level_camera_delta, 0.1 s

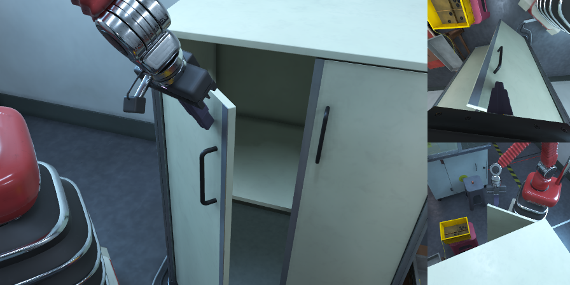R -14 420 660, 34 84 42, -78 0 63, 0. Camera 1364, 0 58 81, 100 0 0

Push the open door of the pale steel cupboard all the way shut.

R526501513500500500501
